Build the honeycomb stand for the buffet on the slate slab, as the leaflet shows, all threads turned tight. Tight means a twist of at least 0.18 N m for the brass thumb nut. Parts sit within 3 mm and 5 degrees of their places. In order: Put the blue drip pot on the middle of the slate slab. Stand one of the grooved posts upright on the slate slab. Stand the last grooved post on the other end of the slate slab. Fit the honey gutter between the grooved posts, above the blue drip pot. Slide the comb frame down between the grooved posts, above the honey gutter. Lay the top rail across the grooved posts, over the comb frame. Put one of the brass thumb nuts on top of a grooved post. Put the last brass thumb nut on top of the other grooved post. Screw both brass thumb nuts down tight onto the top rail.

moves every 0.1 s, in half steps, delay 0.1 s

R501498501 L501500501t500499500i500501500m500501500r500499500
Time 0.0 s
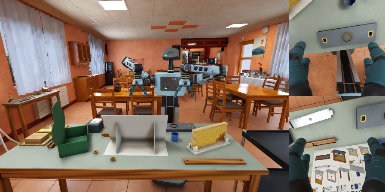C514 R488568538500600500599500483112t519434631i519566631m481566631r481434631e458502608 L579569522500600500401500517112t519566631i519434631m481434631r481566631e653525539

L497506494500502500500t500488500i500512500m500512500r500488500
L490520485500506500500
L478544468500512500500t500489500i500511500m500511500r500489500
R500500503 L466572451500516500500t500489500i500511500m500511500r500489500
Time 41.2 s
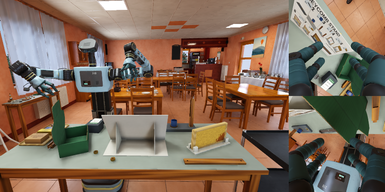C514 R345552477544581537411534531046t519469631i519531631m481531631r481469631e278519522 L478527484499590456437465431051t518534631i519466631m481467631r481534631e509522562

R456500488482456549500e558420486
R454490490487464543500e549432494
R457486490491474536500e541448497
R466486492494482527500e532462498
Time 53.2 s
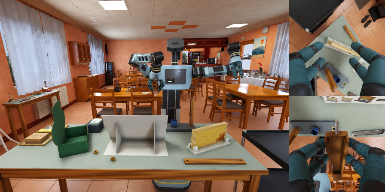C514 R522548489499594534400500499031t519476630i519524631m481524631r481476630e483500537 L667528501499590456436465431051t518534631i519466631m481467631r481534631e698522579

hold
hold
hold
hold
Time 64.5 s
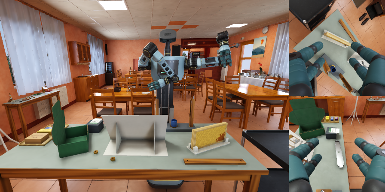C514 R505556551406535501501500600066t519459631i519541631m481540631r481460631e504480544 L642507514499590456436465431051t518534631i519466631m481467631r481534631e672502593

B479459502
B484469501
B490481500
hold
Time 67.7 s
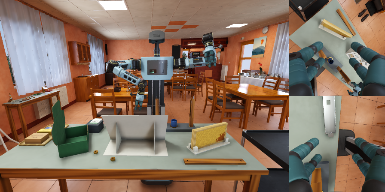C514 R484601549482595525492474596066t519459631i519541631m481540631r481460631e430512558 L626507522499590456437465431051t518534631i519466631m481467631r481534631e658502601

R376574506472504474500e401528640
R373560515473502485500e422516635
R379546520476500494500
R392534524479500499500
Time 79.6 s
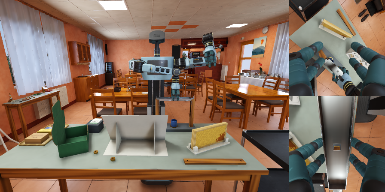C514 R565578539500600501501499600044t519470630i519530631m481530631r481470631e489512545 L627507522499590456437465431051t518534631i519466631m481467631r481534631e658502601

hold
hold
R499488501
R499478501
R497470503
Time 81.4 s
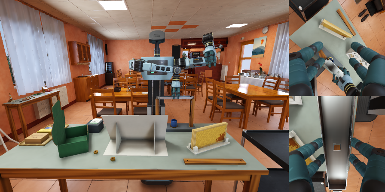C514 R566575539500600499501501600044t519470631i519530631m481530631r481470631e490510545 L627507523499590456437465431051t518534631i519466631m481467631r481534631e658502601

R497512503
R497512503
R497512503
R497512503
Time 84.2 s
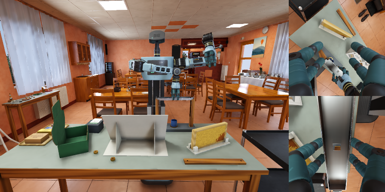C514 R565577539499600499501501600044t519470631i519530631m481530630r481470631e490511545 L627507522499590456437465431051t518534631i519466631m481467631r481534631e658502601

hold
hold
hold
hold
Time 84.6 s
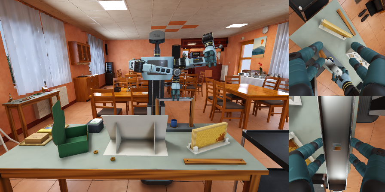C514 R565579539499600498501502600044t519470631i519530631m481530630r481470631e490511545 L627507522499590456437465431051t518534631i519466631m481467631r481534631e658502601

R497516503
R497536503
R497554503
R499564501
R499570501500500500500
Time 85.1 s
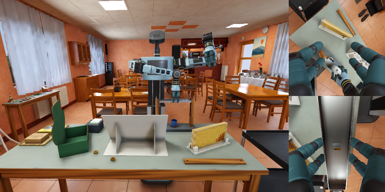C514 R565583539499600499501501600044t519470631i519530631m481530630r481470631e491514545 L627507523499590456437465431051t518534631i519466631m481467631r481534631e658502601

R497572503
R497574503
R497572503
R497572503
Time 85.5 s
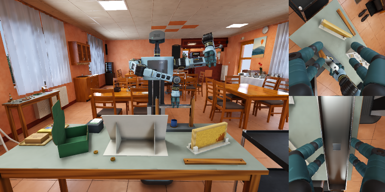C514 R566597539499600499501501600044t519470631i519530631m481530630r481470631e493521547 L627507523499590456437465431051t518534631i519466631m481467631r481534631e658502601

R497572503
R497570503
R497564503500500500500
R497552503
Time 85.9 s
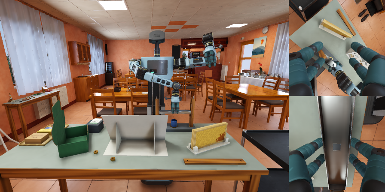C514 R566609539499600499501501600044t519470631i519530631m481530630r481470631e495528550 L627507522499590456437465431051t518534631i519466631m481467631r481534631e658502601

R497538503
R499528501
R499520501
R497512503
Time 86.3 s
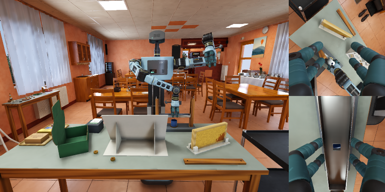C514 R565616539499600499501501600044t519470631i519530631m481530630r481470631e496530551 L627507522499590456437465431051t518534631i519466631m481467631r481534631e658502601

R497506503
hold
hold
R499498501
hold
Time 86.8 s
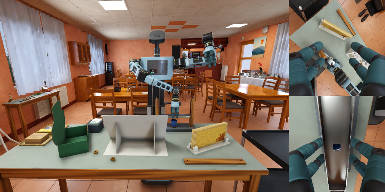C514 R566617539499600499501501600044t519470631i519530631m481530630r481470631e497531551 L627508523499590456437465431051t518534631i519466631m481467631r481534631e658502601

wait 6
Ri500473491m500473491r500528490
R497500503t500508499i500487497m500487497r500514497
R497502503t500499500i500501500m500501500r500499500
Rt500498500i500502500m500502500r500498500
Rt500496500i500504500m500504500r500496500
Rt500492500i500508500m500508500r500492500
Rt500492500i500508500m500508500r500492500
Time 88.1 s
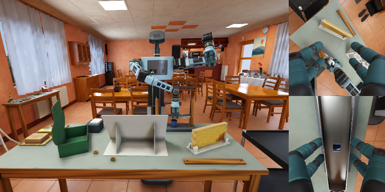C514 R565617539499600499501501600049t519467631i519532631m481533631r481467631e497531551 L627507523499590456437465431051t518534631i519466631m481467631r481534631e658502601

Rt500495500i500506500m500505500r500495500
Rt500499500i500502500
hold
hold
R497488503
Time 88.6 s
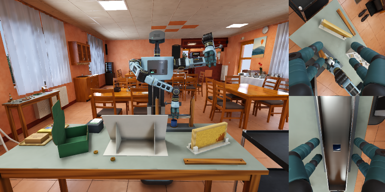C514 R566618539499600499501501600063t519460631i519539631m481539631r481461631e497531551 L627507523499590456437465431051t518534631i519466631m481467631r481534631e658502601

R496470502
R490444502
R482420499497500500500
R465396500
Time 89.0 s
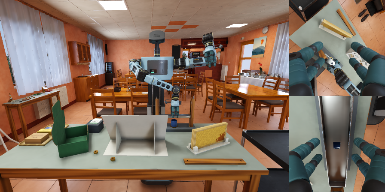C514 R565614539499600499501501600063t519460631i519539631m481539631r481461631e495529550 L627508523499590456437465431051t518534631i519466631m481467631r481534631e658502601

R443376496494500500500
R425364495494500500500
R413360492492500500500
R405362493492500500500
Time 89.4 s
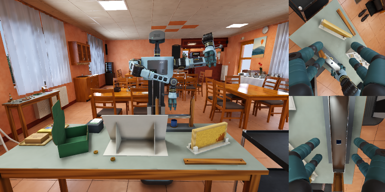C514 R556592538500600495501505600063t519460631i519539631m481539631r481461631e480514544 L627508522499590456437465431051t518534631i519466631m481467631r481534631e658502601

R399364493490500502500
R389374492490500502500
R378384489489500503500
R367396489489500503500
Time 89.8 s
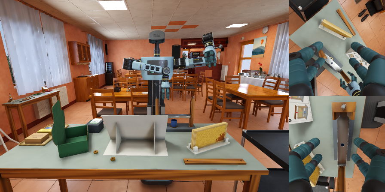C514 R542573536500599490501510599063t519460631i519539631m481539631r481461631e467505543 L627507523499590456437465431051t518534631i519466631m481467631r481534631e658502601

R360404488489500503500
R357410488487500502500
R354412488487500502500
R354414488487500502500
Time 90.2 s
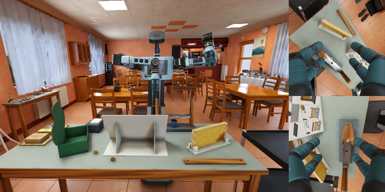C514 R521557533500599483501517599063t519460631i519539631m481539631r481461631e444496550 L627507522499590456437465431051t518534631i519466631m481467631r481534631e658502601

R354414488486500503500e381482599
R354416488486502503500e393488608
R354414488486502503500
R354414488487502502500
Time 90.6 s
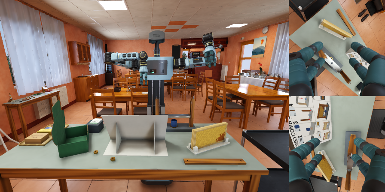C514 R494541530500596474501526596063t519460631i519539631m481539631r481461631e420493570 L627507523499590456437465431051t518534631i519466631m481467631r481534631e658502601

R354414488487500502500
R353416487487500502500
R354416486486500500500
R355416487484500502500
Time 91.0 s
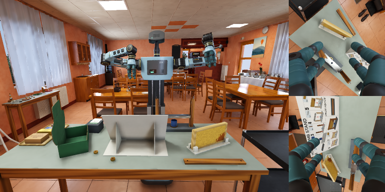C514 R474528528500595467501533595063t519460631i519539631m481539631r481461631e411496584 L626507523499590456437465431051t518534631i519466631m481467631r481534631e658502601

R355416487484500502500
R367422489487502502500
R381430492490502502500
R405444493490502502500
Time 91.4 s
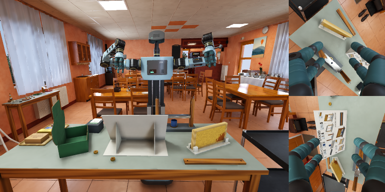C514 R448513525500591459501541591063t519460631i519539631m481539631r481461631e405501599 L626507523499590456437465431051t518534631i519466631m481467631r481534631e658502601

R429460493
R455474498
R476486499
R490494502499500501500
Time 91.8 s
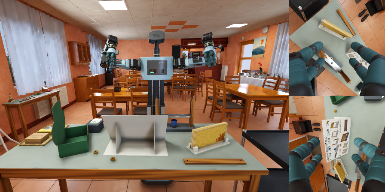C514 R438507524500590456502544590063t519460631i519539631m481539631r481461631e405501601 L626507523499590456437465431051t518534631i519466631m481467631r481534631e658502601

hold
hold
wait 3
R503498503
hold
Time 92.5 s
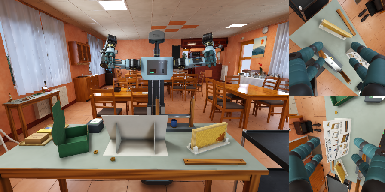C514 R436507524499590456501544590063t519460631i519539631m481539631r481461631e405501602 L626507523499590456437465431051t518534631i519466631m481467631r481534631e658502601

hold
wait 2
R500502503 L500500503
R500510503e500508503 L500510503e499510499
R500526503e500524503 L500526503e499526499
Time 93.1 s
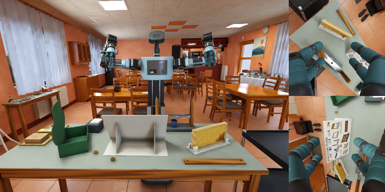C514 R437507524499590456501544590063t519460631i519539631m481539631r481461631e405502602 L626507523499590456437465431051t518534631i519466631m481467631r481534631e658502601

R500544503e500544503 L500544503e500544500
R500560503e500558503 L500560503e501556501
R500566503e499564504 L500568503e500562503
R500566503e500562503 L500566503e501562501
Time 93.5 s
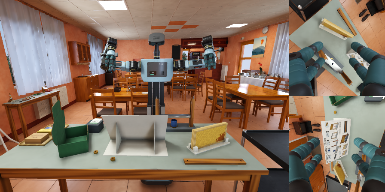C514 R437513524499590456501544590063t519460631i519539631m481539631r481461631e405507602 L626514523499590456437465431051t518534631i519466631m481467631r481534631e658508602

R500562503e499560501 L500562503e500560500
R500556503e501558499 L500554503e500556497
R500544503e501554493 L500544503e498552493
R500526503 L500526503e500536494
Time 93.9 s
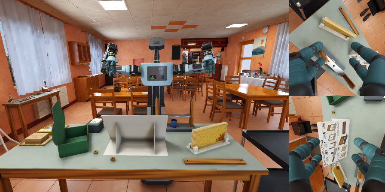C514 R437524524499590456501544590063t519460631i519539631m481539631r481461631e405517602 L626524523499590456437465431051t518534631i519466631m481467631r481534631e658518602

hold
hold
hold
hold
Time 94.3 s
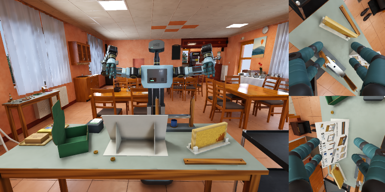C514 R437527524499590456501544590063t519460631i519539631m481539631r481461631e405522602 L626528522499590456437465431051t518534631i519466631m481467631r481534631e658522601

hold
hold
L497514486504490501500t500497499i500504499m500504499r500496499
L491530469508478500500t500489498i500516497m500516497r500484497
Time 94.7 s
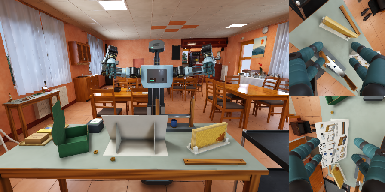C514 R437527524499590456501544590063t519460631i519539631m481539631r481461631e405522602 L626528523499590456437465431051t518534631i519466631m481467631r481534631e658522601

L484560444516464501500t500496499i500506499m500506499r500494499
L480586426520452502500t500488498i500518496m500518496r500482496
L476610412523444505500t500502501i500495501m500495501r500504501
L476624406523440505500
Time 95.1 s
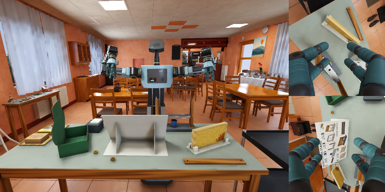C514 R437527524499590456501544590063t519460631i519539631m481539631r481461631e405522602 L624538513506594465453472416028t518524630i519480629m481480629r481521629e656520594

L476632403523438508500
L476636403521436509500r500505501
L476636403522434512500
L476636403519434515500e422520393
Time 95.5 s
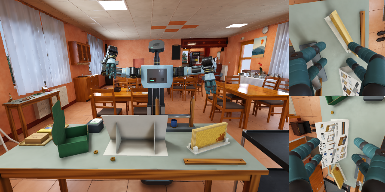C514 R437527524499590456501544590063t519460631i519539631m481539631r481461631e405522602 L620562495511598484491485401041t518529631i519471631m481471631r481528631e647521572

L476634403517436517500e411534396
L479630406515438517500e400544402
L482622423510448515500e404550418
L487610441506458511500
